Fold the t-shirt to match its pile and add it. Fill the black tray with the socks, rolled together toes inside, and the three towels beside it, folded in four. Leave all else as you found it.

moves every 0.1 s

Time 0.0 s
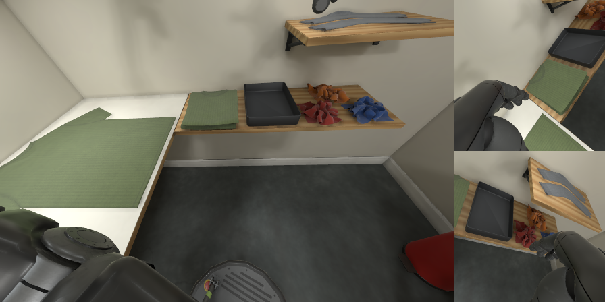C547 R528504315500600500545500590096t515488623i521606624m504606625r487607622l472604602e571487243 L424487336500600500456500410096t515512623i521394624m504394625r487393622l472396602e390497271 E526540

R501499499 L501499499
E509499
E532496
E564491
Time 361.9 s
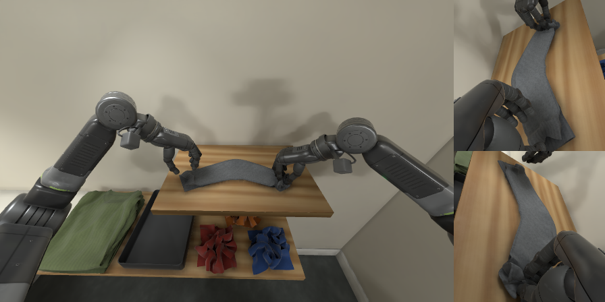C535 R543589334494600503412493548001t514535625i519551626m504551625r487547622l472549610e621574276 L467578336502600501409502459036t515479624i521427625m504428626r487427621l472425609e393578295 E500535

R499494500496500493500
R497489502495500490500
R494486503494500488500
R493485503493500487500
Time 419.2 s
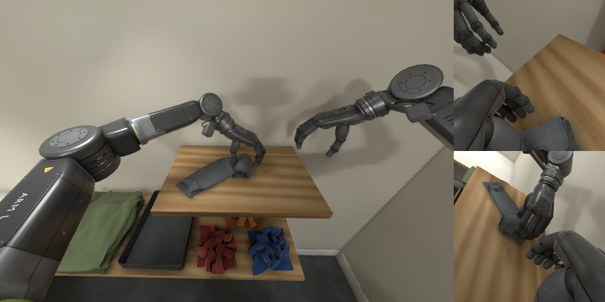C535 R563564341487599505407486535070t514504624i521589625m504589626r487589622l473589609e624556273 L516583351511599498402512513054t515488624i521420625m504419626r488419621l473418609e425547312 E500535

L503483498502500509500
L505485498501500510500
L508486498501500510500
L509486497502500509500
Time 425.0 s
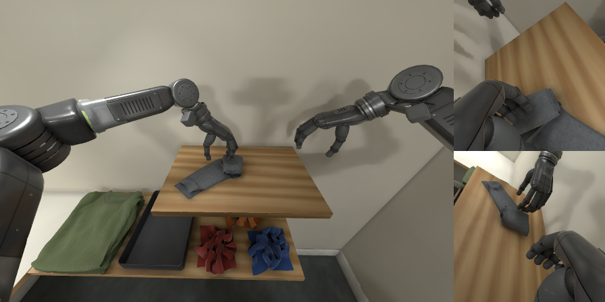C535 R564564341487599505407486535070t514504624i521589625m504589626r487589622l473589609e624556273 L493578350492600499401492487052t516487625i521420625m504419626r488419621l473418609e411534304 E500535

L513497504500506500500
L513497504500505500500
L511498503500505500500
L507501502500504500500
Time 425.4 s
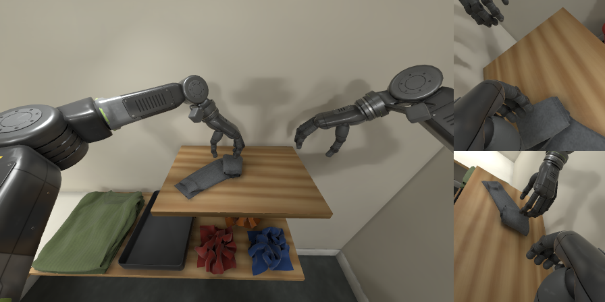C535 R564564341487599505407486535070t514504624i521589625m504589626r487589622l473589609e624556273 L498577352491600499401491493052t516487625i521420625m504419626r488419621l473418609e417535307 E500535

L504506502501503500500
L501511501
L500514500500501500500
L499512500500499500500
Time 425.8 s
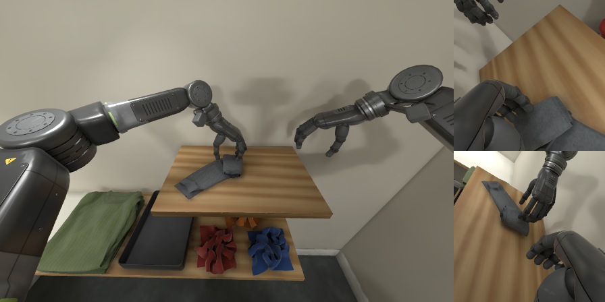C535 R563564341487599505407486535070t514504624i521589625m504589626r487589622l473589609e624556273 L500581353491600500400491497052t516487625i521420625m504419626r488419621l473418609e419538308 E500535

L498507500500497500500
L493502498500493500500
L488499497500490500500
L484498497501489499500e483492492
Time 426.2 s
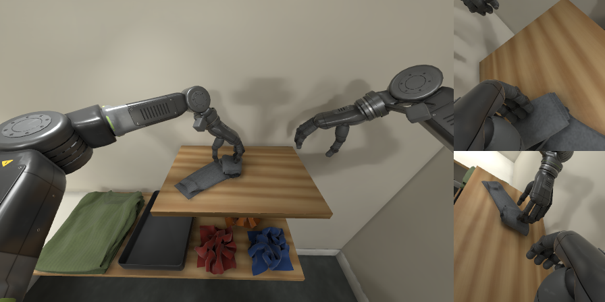C535 R563564341487599505407486535070t514504624i521589625m504589626r487589622l473589609e624556273 L498583353491600499401491491052t516487625i521420625m504419626r488419621l473418609e415538307 E500535

L483498497500489499500
L483499497500488500500
L485499496500487500500
L487499493500487500500
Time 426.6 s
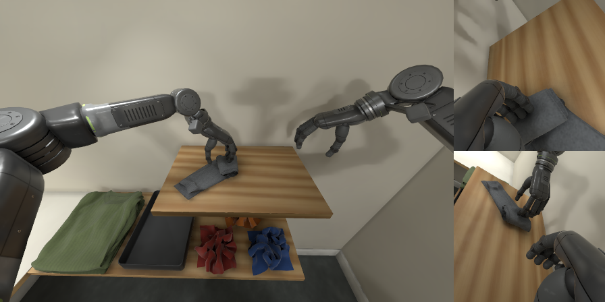C535 R564564341487599505407486535070t514504624i521589625m504589626r487589622l473589609e624556273 L492583352492600498404491472052t516487625i521420625m504419626r488419621l473418609e409535304 E500535

L488499492500487500500
L488500490500486500500
L488499489500486500500
L489499488500486500500e489487489
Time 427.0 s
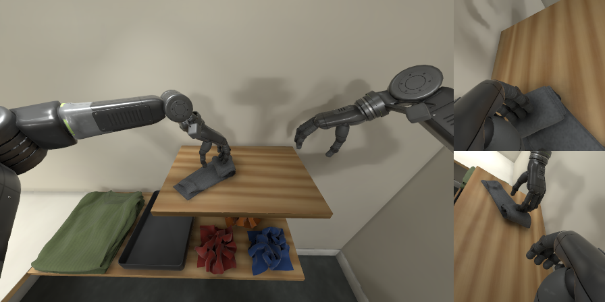C535 R564564341487599505407486535070t514504624i521589625m504589626r487589622l473589609e624556273 L488583349492600496411491455052t516487625i521420625m504419626r488419621l473418609e403532300 E500535

L490499489500486500500
L491500489500487500500
L491501489500488500500
L492501489500489500500
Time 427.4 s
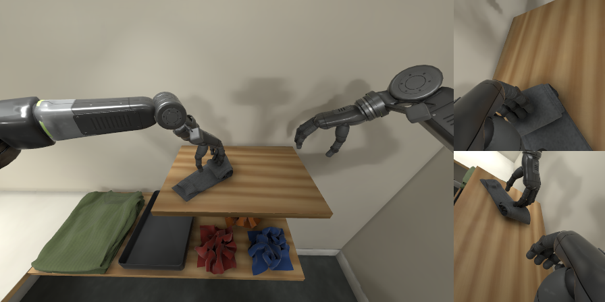C535 R564564341487599505407486535070t514504624i521589625m504589626r487589622l473589609e624556273 L485583346493600495420492441052t516487625i521420625m504419626r488419621l473418609e399527296 E500535

L494501490500490500500
L495500492500493500500
L497501493500495500500
L498500496
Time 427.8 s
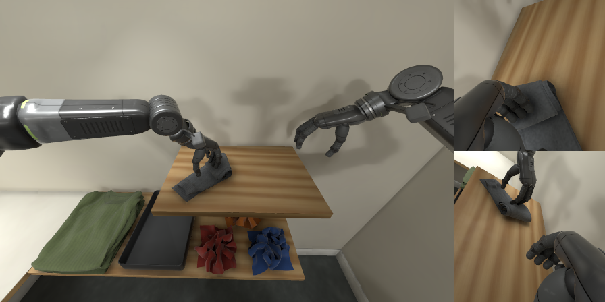C535 R564564341487599505407486535070t514504624i521589625m504589626r487589622l473589609e624556273 L483584342494600494428492431052t516487625i521420625m504419626r488419621l473418609e397525293 E500535

L499499498500499500500
hold
L499499499
hold
L499497498
L499494498500501500500
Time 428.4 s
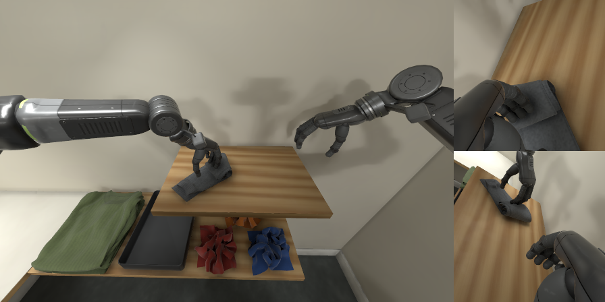C535 R564564341487599505407486535070t514504624i521589625m504589626r487589622l473589609e624556273 L483583342494600494429491431052t516487625i521420625m504419626r488419621l473418609e397525293 E500535

L499489499
L499486500500502500500
L500486501500502500500e503494499
L501489502500503500500
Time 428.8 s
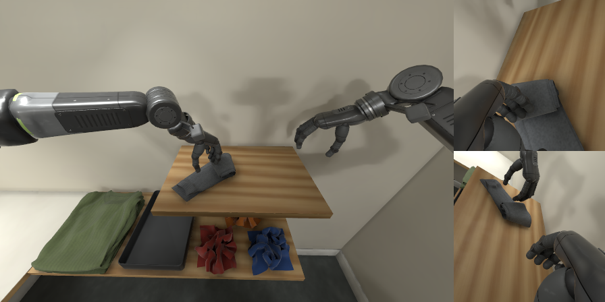C535 R564564341487599505407486535070t514504624i521589625m504589626r487589622l473589609e624556273 L483579342494600494427491432052t516487625i521420625m504419626r488419621l473418609e398524293 E500535

L502491504500504500500
L503494506500506500500
L505495509500507500500
L506496512500508500500
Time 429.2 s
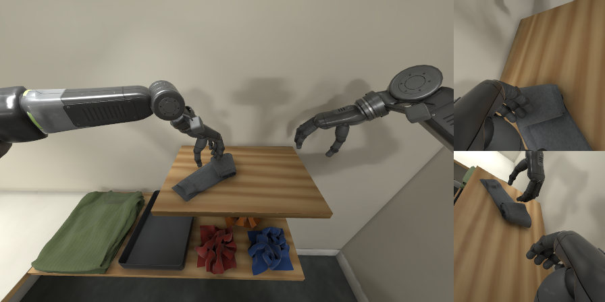C535 R564564341487599505407486535070t514504624i521589625m504589626r487589622l473589609e624556273 L485577346493600494422491439052t516487625i521420625m504419626r488419621l473418609e400524295 E500535

L508496513500508500500
L508496513500508500500
L507498511500508500500
L505498509501508500500
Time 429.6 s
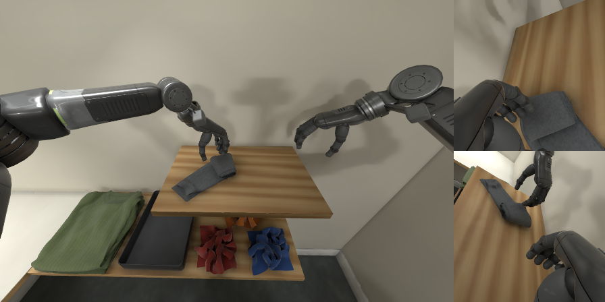C535 R564564341487599505407486535070t514504624i521589625m504589626r487589622l473589609e624556273 L488576351492600495415491448052t516487625i521420625m504419626r488419621l473418609e405527299 E500535

L503502506501506500500
L502505504500504499500
L501511502500502499500
L501515501500502500500
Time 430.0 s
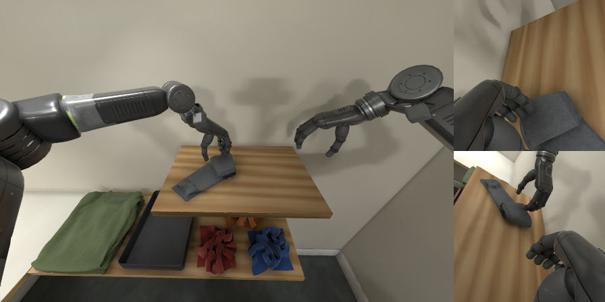C535 R564564341487599505407486535070t514504624i521589625m504589626r487589622l473589609e624556273 L489579353492600496412491453052t516487625i521420625m504419626r488419621l473418609e406530301 E500535

L500514500e502503502
L499509499500500500500
L497503496501497500500
L494501492500494500500
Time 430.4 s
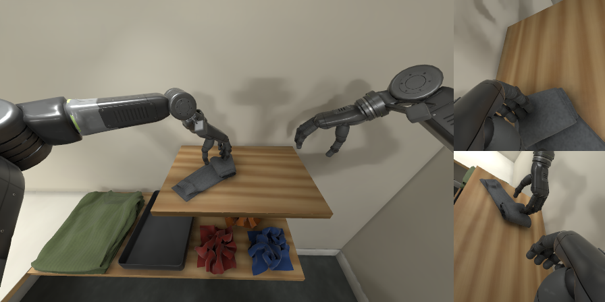C535 R564564341487599505407486535070t514504624i521589625m504589626r487589622l473589609e624556273 L489583352492600496413491451052t516487625i521420625m504419626r488419621l473418609e406530301 E500535

L490499490500493500500
L488498488500492500500
L488498486500492500500
L489499486500492499500
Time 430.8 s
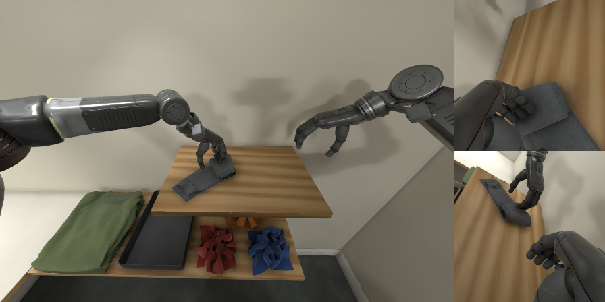C535 R564564341487599505407486535070t514504624i521589625m504589626r487589622l473589609e624556273 L485582348493600495419491442052t516487625i521420625m504419626r488419621l473418609e402528298 E500535

L490499487500493500500
L490499488500493500500
L491499488500493500500
L491499488500492500500
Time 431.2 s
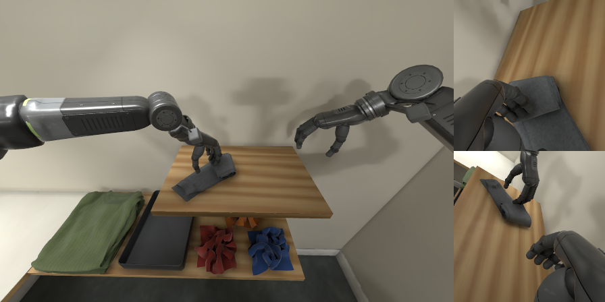C535 R564564341487599505407486535070t514504624i521589625m504589626r487589622l473589609e624556273 L482583343494600494425491434052t516487625i521420625m504419626r488419621l473418609e398526294 E500535

L491500488500493500500
L491500488500493500500e493492491
L491500488500494500500
L491500488500494500500
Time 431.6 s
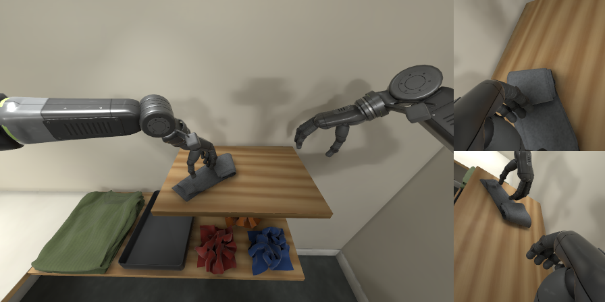C535 R564564341487599505407486535070t514504624i521589625m504589626r487589622l473589609e624556273 L479583339494600494432491427052t516487625i521420625m504419626r488419621l473418609e395524290 E500535

L492501489500494500500
L493501490500495500500
L494501491500496500500
L495500493500497500500
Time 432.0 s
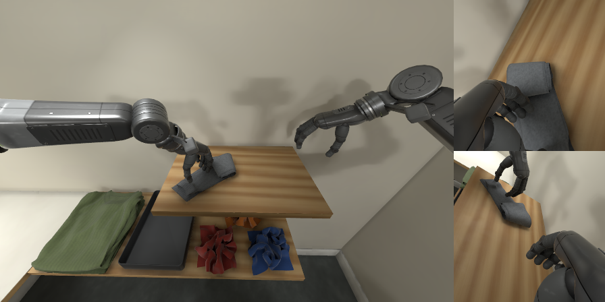C535 R564564341487599505407486535070t514504624i521589625m504589626r487589622l473589609e624556273 L476584336495600493437491423052t516487625i521420625m504419626r488419621l473418609e392523288 E500535

L497500495
L498499498
hold
hold
hold
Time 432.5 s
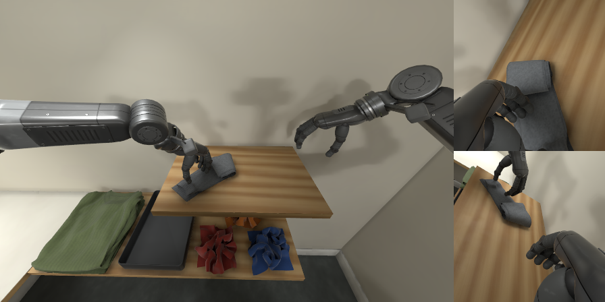C535 R564564341487599505407486535070t514504624i521589625m504589626r487589622l473589609e624556273 L476584335495600493437491423052t516487625i521420625m504419626r488419621l473418609e391523287 E500535

L500495499t499506500i500494500m500494500r500494500l500494500
L501491500t499511500i500488500m500489500r500488500l500493500
L503486501t500516500i500484500m500484500r500484500l499486496
L504485502t500516500i500487501m500485500r500485500l499487495
